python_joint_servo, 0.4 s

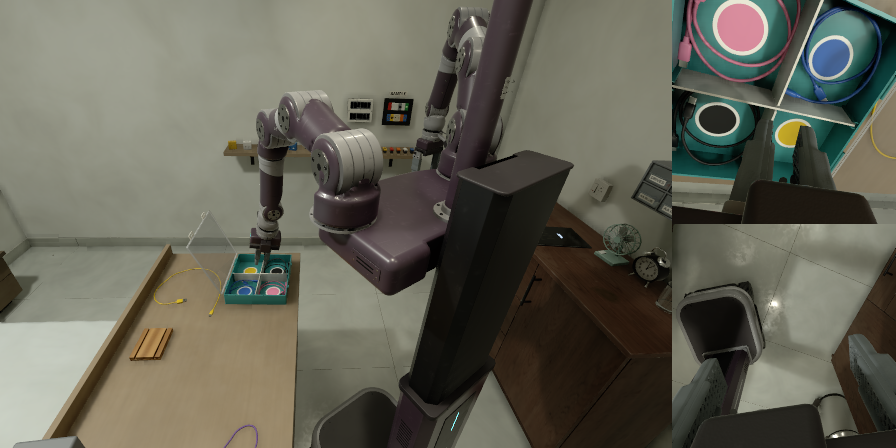R joints 38 23 32 100 0 25 -38, 343 -409 357, 0 0 -100, 0 -100 0, 94. L joints -4 74 26 70 -101 9 -101, 488 191 108, 20 14 -97, 40 89 21, 18. Torso joints 981. Base. Camera -366 533 815, 67 -52 -53, -59 -81 4
right.servo_j([0.663, 0.401, 0.561, 1.747, 0.001, 0.433, -0.664])
right.gripper.move(0.094)
left.servo_j([-0.070, 1.290, 0.457, 1.228, -1.760, 0.152, -1.756])
left.gripper.move(0.018)
torso.move(0.981)
base.move(0.000, 0.000, 0.000)

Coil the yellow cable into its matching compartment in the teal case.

left.servo_j([-0.013, 1.212, 0.509, 1.248, -1.380, 0.170, -1.336])
